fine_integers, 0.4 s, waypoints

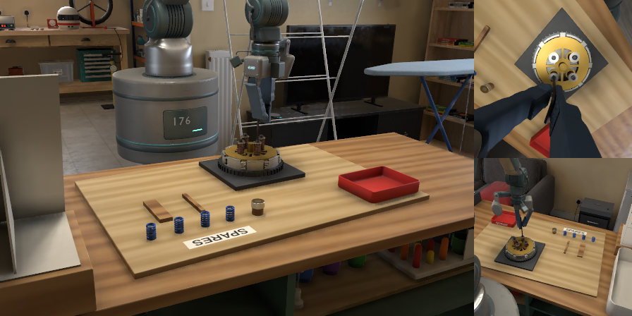R 529 41 163, 1 -1 -100, -47 88 -1, 4. Base. Camera 1463 -563 431, -82 47 -32, 49 87 1
52920,4079,16292,-7514,30426,-167,373,0,0,0

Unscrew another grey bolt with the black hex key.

52057,4620,16276,-20090,24056,-155,1,4,7,1
